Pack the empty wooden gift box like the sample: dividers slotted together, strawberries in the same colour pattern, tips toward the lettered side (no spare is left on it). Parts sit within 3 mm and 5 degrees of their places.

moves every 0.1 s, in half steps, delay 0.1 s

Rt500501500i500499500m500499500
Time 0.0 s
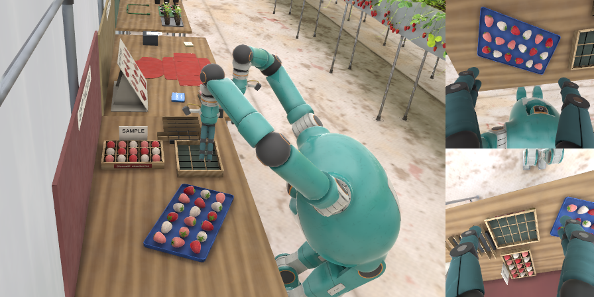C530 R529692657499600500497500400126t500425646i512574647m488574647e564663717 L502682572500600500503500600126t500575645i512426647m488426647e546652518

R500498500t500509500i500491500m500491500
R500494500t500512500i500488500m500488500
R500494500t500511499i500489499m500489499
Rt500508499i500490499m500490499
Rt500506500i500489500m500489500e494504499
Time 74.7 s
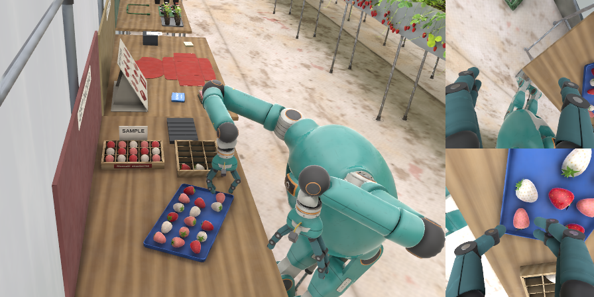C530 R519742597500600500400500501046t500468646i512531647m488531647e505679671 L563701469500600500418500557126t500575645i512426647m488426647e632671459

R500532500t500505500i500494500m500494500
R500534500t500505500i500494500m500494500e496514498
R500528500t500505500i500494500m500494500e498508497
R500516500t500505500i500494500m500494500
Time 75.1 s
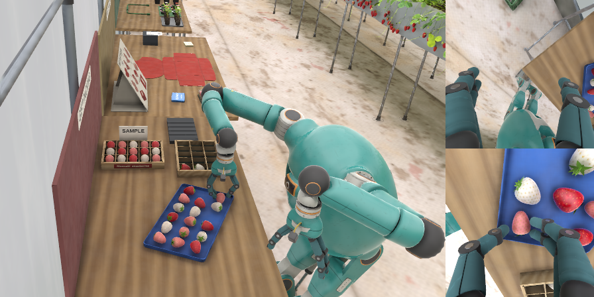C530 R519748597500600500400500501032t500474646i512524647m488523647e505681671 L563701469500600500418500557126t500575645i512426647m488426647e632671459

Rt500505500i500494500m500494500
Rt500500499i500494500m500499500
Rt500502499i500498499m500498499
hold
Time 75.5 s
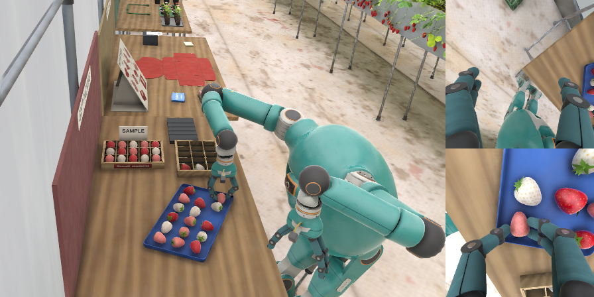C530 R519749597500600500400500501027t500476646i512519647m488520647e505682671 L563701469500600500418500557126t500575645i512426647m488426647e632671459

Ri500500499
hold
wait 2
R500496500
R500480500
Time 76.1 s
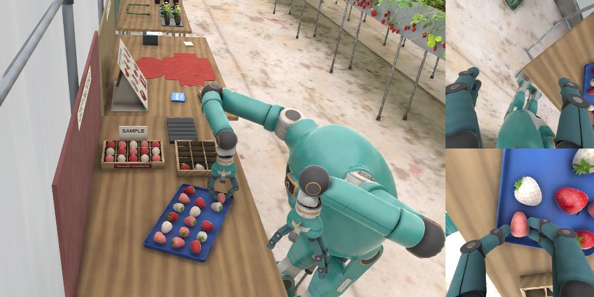C530 R519749597500600500400500501027t500477645i512520647m488520647e505682671 L563701469500600500418500557126t500575645i512426647m488426647e632671459

R498462501
R494452512500490500500
R488450525500476500500
R478466549500454500500
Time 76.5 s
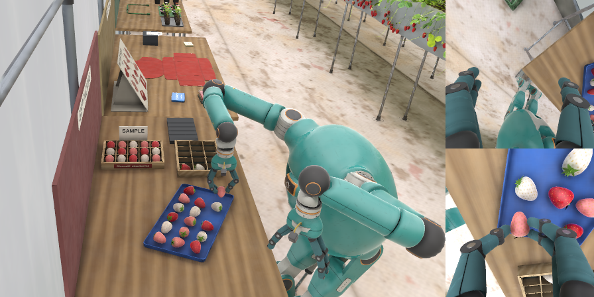C530 R518741599500600500400500496027t500477645i512520647m488520647e506679672 L563701469500600500418500557126t500575645i512426647m488426647e632671459

R468484569500436500500
R465496578500428500500
R466498580500424500500
R466498580502422499500
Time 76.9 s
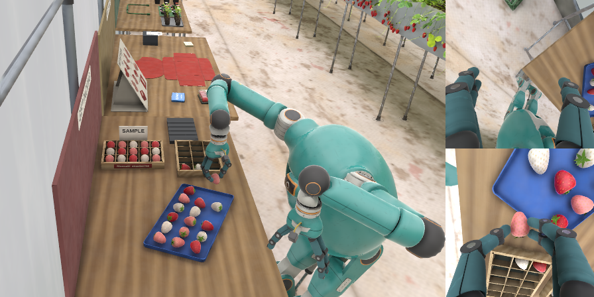C530 R511737614500600499413499450027t500477645i512520647m488520647e513678687 L563701469500600500418499557126t500575645i512426647m488426647e632671459

R467498579502422499500e554492563
R477498582500424500500e562486561
R492498583500424500500
R513500581500430500500
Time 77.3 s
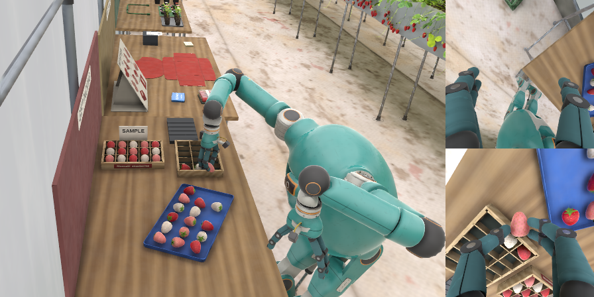C530 R505737632500600499454500411027t500477645i512520647m488520647e526676702 L563701469500600500418499557126t500575645i512426647m488426647e632671459

R527500574501438502500
R526506550501456502500
R516512526500476500500
R507510510502490499500
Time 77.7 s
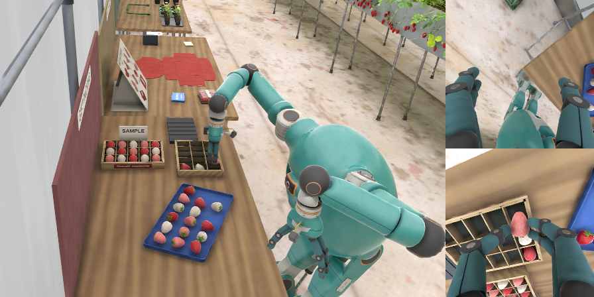C530 R510738646499600500492500400027t500477645i512520647m488520647e541674713 L563701469500600500418499557126t500575645i512426647m488426647e632671459

hold
R500500500
hold
R500502500
R500512500
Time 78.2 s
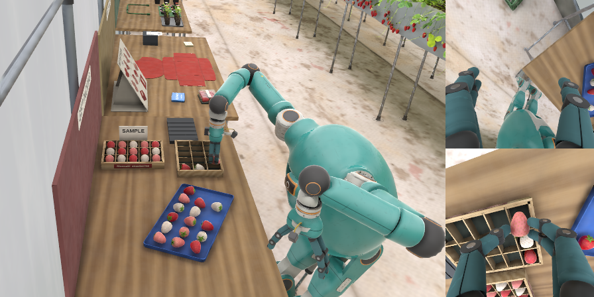C530 R510739646500600500494500400027t500477645i512520647m488520647e543673714 L563701469500600500418500557126t500575645i512426647m488426647e632671459

R502522499
R503526500t500502500m500499500
R503524500
hold
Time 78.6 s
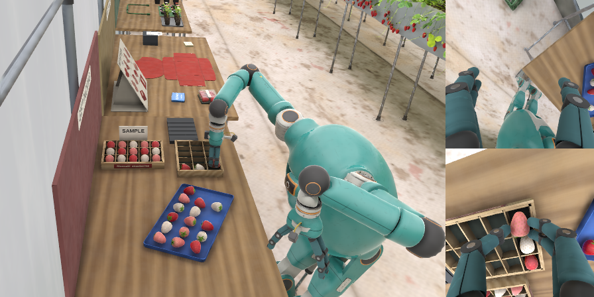C530 R511744646500600500494500400027t500477646i512520647m488520647e542674713 L563701469500600500418500557126t500575645i512426647m488426647e632671459

R500504500
hold
R500500500
Rt500499500i500501500m500501500
hold
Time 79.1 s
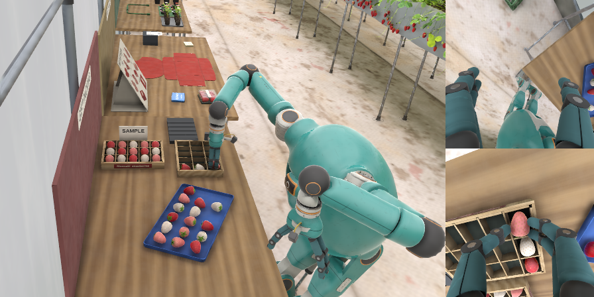C530 R511745646500600500494500400027t500477646i512520647m488521647e542674713 L563701469500600500418500557126t500575645i512426647m488426647e632671459

hold
Rt500499500i500501500m500501500
hold
hold
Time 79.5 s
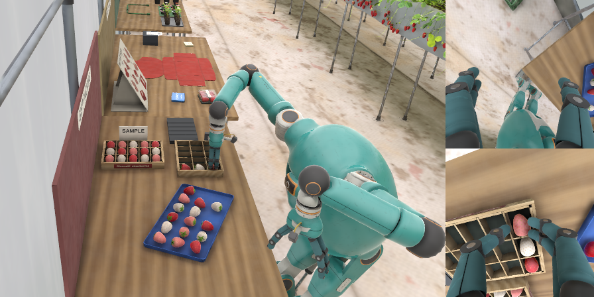C530 R511745646500600500494500400029t500476646i512521647m488522647e542674713 L563701469500600500418500557126t500575645i512426647m488426647e632671459

Rt500499500i500501500m500501500
hold
hold
Ri500501500m500501500
hold
hold
Ri500501500m500501500
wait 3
Ri500501500m500501500
hold
hold
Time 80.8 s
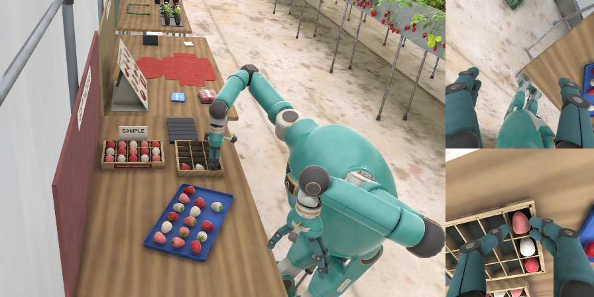C530 R511745646500600500494500400033t500475646i512524647m488525647e542674713 L563701469500600500418500557126t500575645i512426647m488426647e632671459

hold
Re500506503
hold
hold
hold
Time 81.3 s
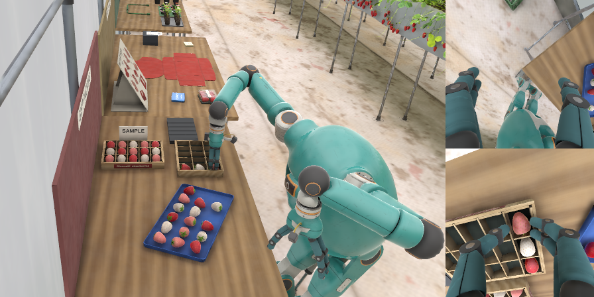C530 R511745646500600500494500400033t500475646i512524647m488525647e542675713 L563701469500600500418500557126t500575645i512426647m488426647e632672459

Re497496500
Re497498500
Re498500501
Re498502501
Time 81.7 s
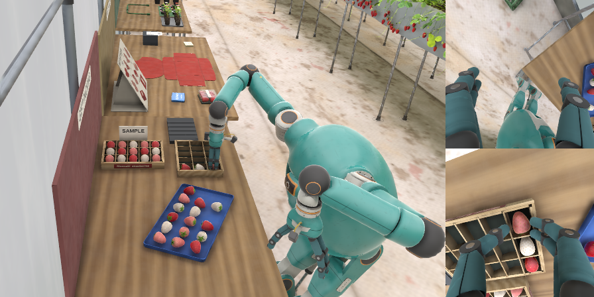C530 R511745646500600500494500400033t500475646i512524647m488525647e542674713 L563701469500600500418500557126t500575645i512426647m488426647e632671459

Re496538508
Re492554510
Re490578514
R501496502495504503500t500506500i500494500m500493500e499584520
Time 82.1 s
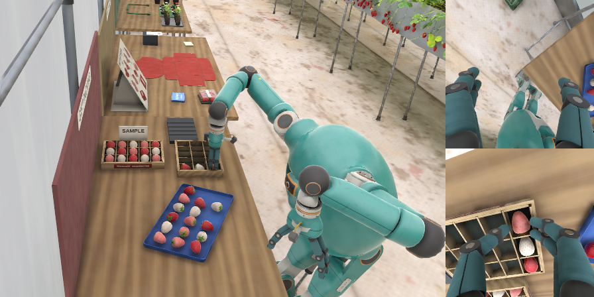C530 R510745646500600502496501400033t500475646i512524647m488525647e541676713 L563701469500600500418500557126t500575645i512426647m488426647e632671459

R498486504491508516500e518578529
R495480506490514527500t500506500i500494500m500493500e530570533
R493490507490516534500t500506500i500494500m500494500
R492500506491514533500t500502499i500498499m500498499
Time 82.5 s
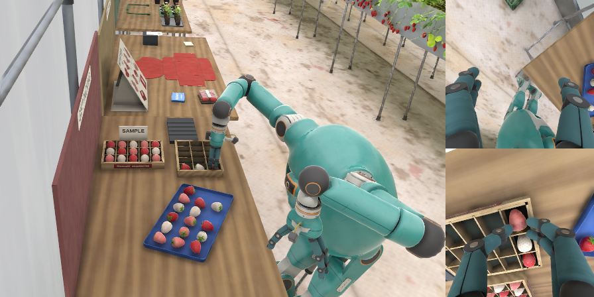C530 R510743645490599498492497400020t500481646i512518647m488518647e541687716 L563701469500600500418500557126t500575645i512426647m488426647e632671459

R495508503t500502500i500498500m500497500
R497506500501500504500t500502499i500498499m500498499
R499504498t500502500
Rt500501500i500499500
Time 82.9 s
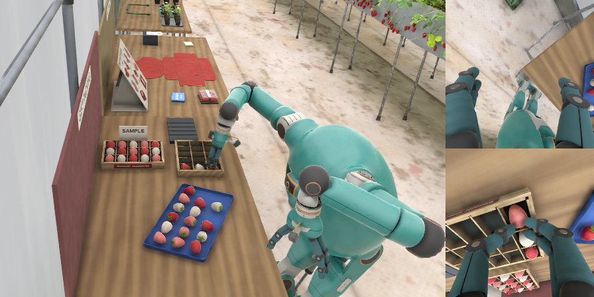C530 R509744646479598496488493401014t500484645i512515646m488515647e545696719 L563701469500600500418500557126t500575645i512426647m488426647e632671459

Rm500499500
hold
hold
R500500500500504500500
R500500500500516500500m500499500
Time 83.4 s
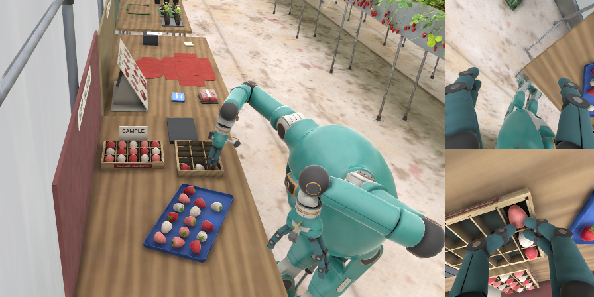C530 R509745646479598496488493401013t500484645i512515647m488514646e544695719 L563701469500600500418500557126t500575645i512426647m488426647e632671459

R501498502500522500500
R503492500500514500500t500501500
R500486500t500501500i500499500m500501500
R496480501t500500501
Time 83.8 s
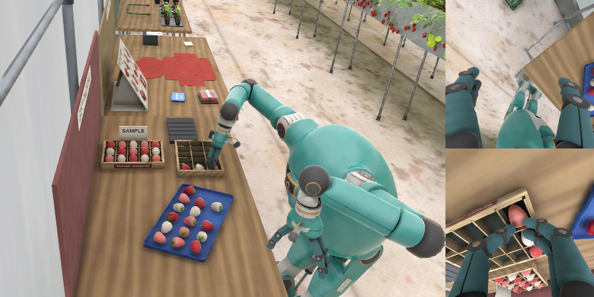C530 R509744646478598498477493403012t500485645i512515647m488513646e544692718 L563701469500600500418500557126t500575645i512426647m488426647e632671459

R485478503t500499500
R464484508
R455494512
R471500508
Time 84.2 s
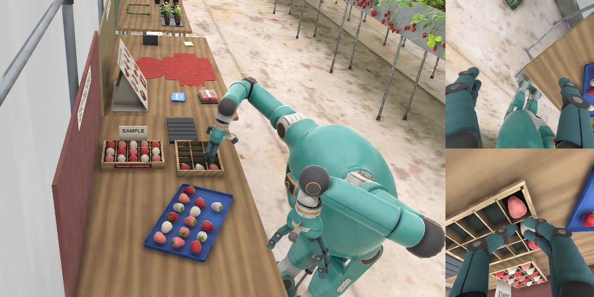C530 R505740647478598498477493403013t500484646i512514646m488514646e543690718 L563701469500600500418500557126t500575645i512426647m488426647e632671459

hold
R500500500
hold
R500500500
Re496518501
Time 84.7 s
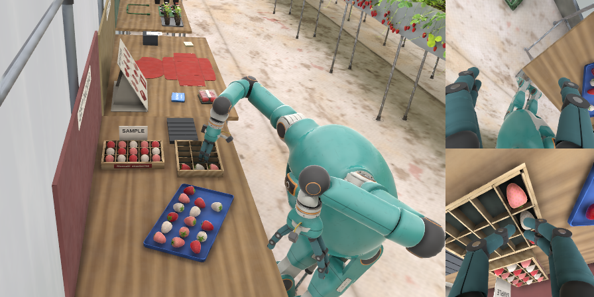C530 R501740648478598498477493403013t500484645i512514646m488514646e543689718 L563701469500600500418500557126t500575645i512426647m488426647e632671459

Re490538500
Rt500498500i500502500m500503500e489540498
R495500486499502498500t500490500i500511500m500511500e478518489
R491500470500502497500t500484500i500517500m500517500e465488478
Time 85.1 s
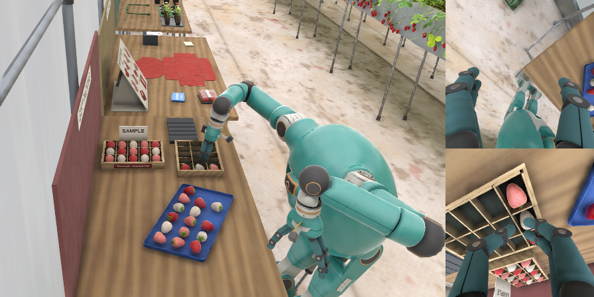C530 R501740648478598498477493403014t500484645i512514646m488514646e542695717 L563701469500600500418500557126t500575645i512426647m488426647e632670459

R486498459499502496500e454484469
R483500451499504496500m500508500e440518456
R481500445500504493500
R481498442500504493500
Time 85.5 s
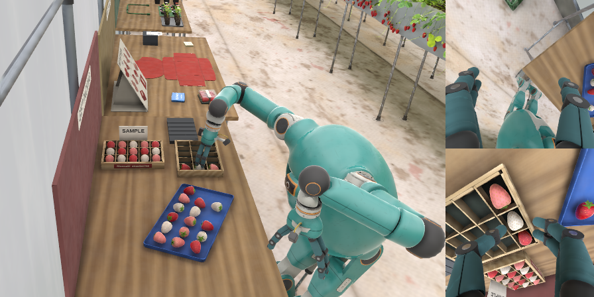C530 R499740640481598499475494403045t500469645i512530647m488530646e532696711 L563701469500600500418500557126t500575645i512426647m488426647e632671459

R476500427500504493500e427540420
R470500404500504490500e422512406
R464500389501506487500e424482395
R464500386501508487500e436464398
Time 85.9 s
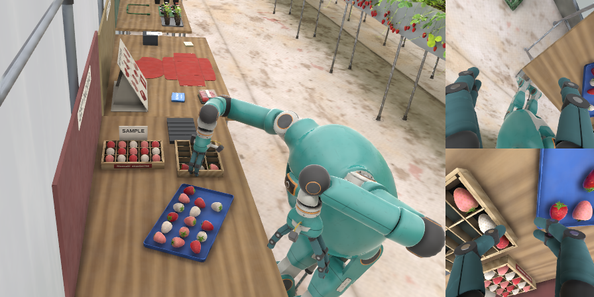C530 R493739623488599499471496404046t500468645i512531647m488531646e515704693 L563701469500600500418500557126t500575645i512426647m488426647e632671459

R465498390499506488500e449462399
R467498396498506490500e460482401
R474506421497504492500e475502422
R486518456499502496500
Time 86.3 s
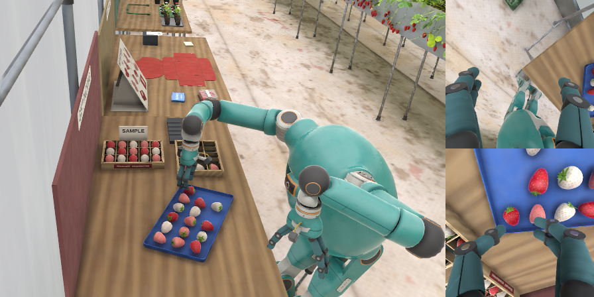C530 R486739599498600500466500406046t500468645i512531647m488531646e503698670 L563701469500600500418500557126t500575645i512426647m488426647e632671459

R493518483
hold
R500502500
hold
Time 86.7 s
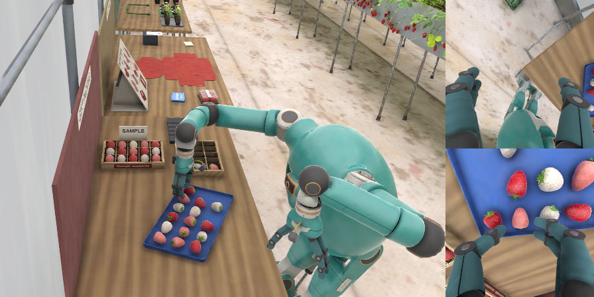C530 R484742593500600500465501406046t500468645i512531647m488531646e501700664 L563701469500600500418500557126t500575645i512426647m488426647e632671459

Rt500501500i500499500m500499500
R501510502498502501500t500505500i500495500m500495500
R501524502
R501532502500502500500t500505500i500495500m500495500
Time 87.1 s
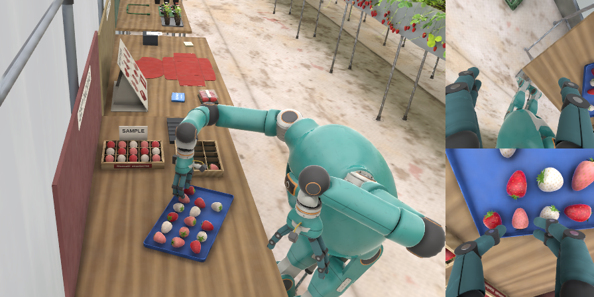C530 R484743593500600500465500406044t500469645i512530647m488529646e502700664 L563701469500600500418500557126t500575645i512426647m488426647e632671459

R502530499t500505500i500495500m500495500
R502520499t500505500i500495500m500495500
R500508500t500505500i500495500m500495500
Rt500505500i500495500m500495500
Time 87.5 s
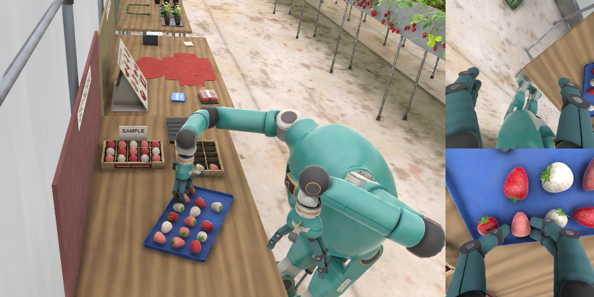C530 R484749593500600500464500407031t500476645i512524647m488523646e502703665 L563701469500600500418500557126t500575645i512426647m488426647e632671459

Rt500499500i500495500m500501500
Rt500501500i500499500m500499500
Rt500503499m500498499
Rt500504499
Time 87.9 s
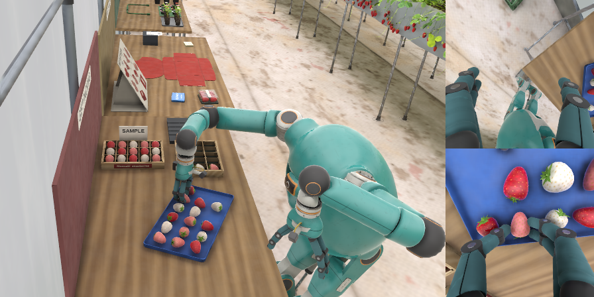C530 R484749593500600500464500407028t500476646i512520647m488522647e502703665 L563701469500600500418500557126t500575645i512426647m488426647e632671459

Ri500499499
Ri500498499
hold
R500488500
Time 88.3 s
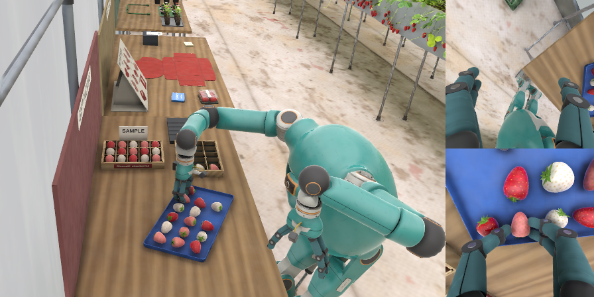C530 R484749593500600500464500407027t500478646i512521646m488522646e502703665 L563701469500600500418500557126t500575645i512426647m488426647e632671459

R500468500
R499452513
R497448531500496500500e506464525
R496460561500492500500e516452555
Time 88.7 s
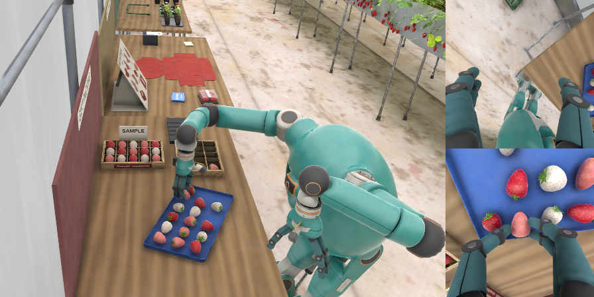C530 R484743594500600500464500407027t500478646i512521646m488522646e502700666 L563701469500600500418500557126t500575645i512426647m488426647e632671459

R496480596502488499500e532462587
R497492617499484498500e546478604
R494496624499482498500e556482605
R495498626502482499500e564476599
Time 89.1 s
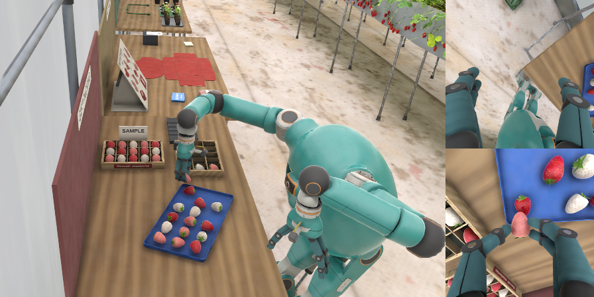C530 R483737613500600499472499404027t500478646i512521646m488522646e508693683 L563701469500600500418499557126t500575645i512426647m488426647e632671459

R495498626502484499500e569466588
R494498621500484500500
R494496617500484500500
R495504594502486499500
